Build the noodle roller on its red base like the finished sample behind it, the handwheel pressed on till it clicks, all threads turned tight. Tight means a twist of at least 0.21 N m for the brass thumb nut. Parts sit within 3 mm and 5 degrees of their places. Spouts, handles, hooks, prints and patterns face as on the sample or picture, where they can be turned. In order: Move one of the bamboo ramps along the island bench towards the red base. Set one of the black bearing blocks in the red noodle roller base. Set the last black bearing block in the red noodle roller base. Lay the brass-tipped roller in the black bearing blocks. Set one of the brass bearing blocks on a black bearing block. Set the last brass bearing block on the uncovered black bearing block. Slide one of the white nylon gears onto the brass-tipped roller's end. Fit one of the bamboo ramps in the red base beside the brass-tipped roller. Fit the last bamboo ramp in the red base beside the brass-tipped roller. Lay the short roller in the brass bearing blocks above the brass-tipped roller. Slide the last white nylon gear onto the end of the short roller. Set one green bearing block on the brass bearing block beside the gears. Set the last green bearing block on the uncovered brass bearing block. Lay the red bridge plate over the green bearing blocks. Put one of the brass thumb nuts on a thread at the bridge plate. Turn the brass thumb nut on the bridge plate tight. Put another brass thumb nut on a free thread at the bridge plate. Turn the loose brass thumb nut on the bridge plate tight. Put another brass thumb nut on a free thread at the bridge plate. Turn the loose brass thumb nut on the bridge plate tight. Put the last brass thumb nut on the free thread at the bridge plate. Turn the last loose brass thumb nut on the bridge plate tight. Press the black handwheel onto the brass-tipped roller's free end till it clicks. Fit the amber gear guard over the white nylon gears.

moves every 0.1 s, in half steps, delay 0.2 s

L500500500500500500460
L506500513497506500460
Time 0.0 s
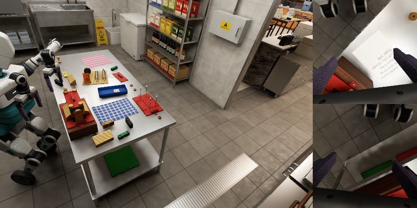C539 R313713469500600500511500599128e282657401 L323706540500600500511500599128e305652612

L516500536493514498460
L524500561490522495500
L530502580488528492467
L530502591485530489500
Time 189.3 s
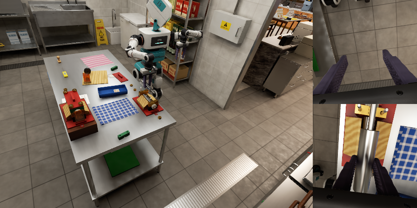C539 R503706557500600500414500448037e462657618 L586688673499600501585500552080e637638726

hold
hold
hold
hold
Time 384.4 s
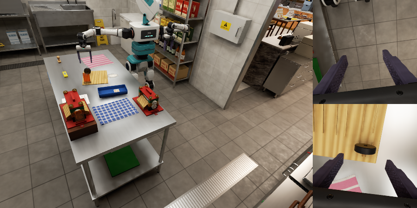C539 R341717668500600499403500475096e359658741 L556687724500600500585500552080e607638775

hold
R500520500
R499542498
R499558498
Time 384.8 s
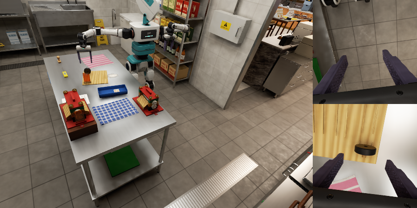C539 R341717668500600500403500475096e359658741 L556687723500600500585500552080e607638775

R499566498
R500564500e500516497
R500558500e501518502
R500554500
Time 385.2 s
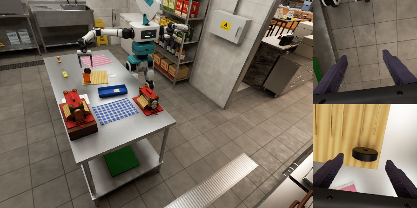C539 R341731668500600500403500475096e359659741 L556687723500600500585500552080e607638775

R500548500
R500538500
R500528497
R502516499
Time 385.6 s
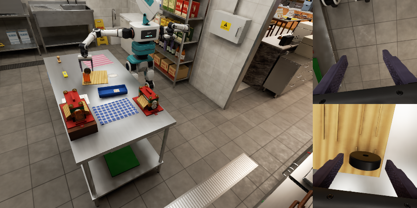C539 R341743668500600500403500475096e359662740 L556687723500600500585500552080e607638775

R500504500
hold
R500498500500500500460
R500500500500500500460
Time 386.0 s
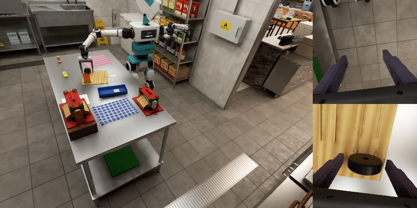C539 R341745668500600500403500475096e359662739 L556687723500600500585500552080e607638775

R500500500500500500460
hold
R500500500500500500460
R500500500500500500460
R500500500500500500490
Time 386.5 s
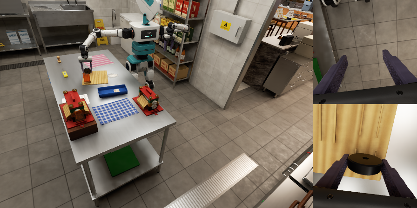C539 R341745668500600500403500475068e359662739 L556687723500600500585500552080e607638775

R500500500500500500490
R500500500500500500490
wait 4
R509478498
R523458493500498500500e500498506
R555460484500496500500
R583470473500494500500
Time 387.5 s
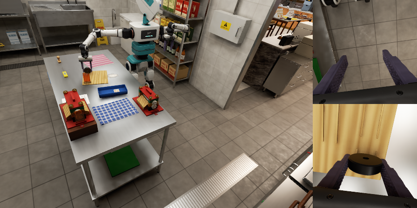C539 R342742667500600500403500475068e359662740 L556687723500600500585500552080e607638775

R597474468500494500500
R598476467502494499500e503500468
R598478467502492499500
R598480467500492500500
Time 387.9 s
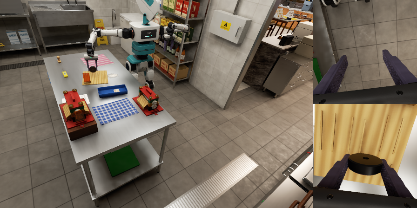C539 R363734661499600500404499470068e359661736 L556687723500600500585500552080e607638775

R598482469500494500500
R598482469500494497500
R600484468500492497500
R598486467499492498500
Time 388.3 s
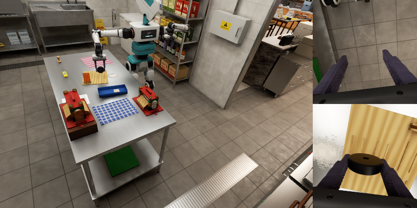C539 R385730653500600500406499465068e361659725 L556687723500600500585500552080e607638775

R598488467500494500500
R600490468500494500500
R601490467499492498500
R598492467499492498500
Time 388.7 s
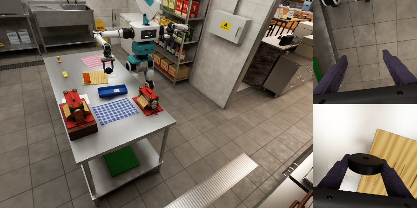C539 R407728646499600500408499460068e367658710 L556687723500600500585500552080e607638775

R598494467500492500500
R598496467500492500500
R600498468499494498500
R600498468499494498500e565490438 Le500502500
